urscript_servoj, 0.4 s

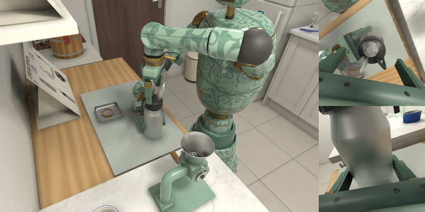R joints 55 -1 -62 69 -84 46 -82, 473 224 73, -5 98 -18, 100 5 0, 78. L joints -38 140 56 103 -89 97 -10, 473 221 238, 0 1 -100, 51 86 1, 110. Torso joints 300. Base. Camera 632 846 694, -22 -74 -63, -97 26 3
servoj([0.9564, -0.0163, -1.0871, 1.2001, -1.4707, 0.7977, -1.4360]) # right
rq_move(74) # right
servoj([-0.6691, 2.4421, 0.9704, 1.8020, -1.5617, 1.6884, -0.1683]) # left
rq_move(1) # left
set_torso([0.300])
set_base([0.000, 0.000, 0.0000])

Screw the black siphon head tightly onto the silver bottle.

servoj([0.9540, -0.0171, -1.0848, 1.1979, -1.4674, 0.7991, -1.4400]) # right
rq_move(98) # right
servoj([-0.6666, 2.4448, 0.9656, 1.8009, -1.5542, 1.6834, 0.7055]) # left
set_base([0.000, 0.000, -0.0001])
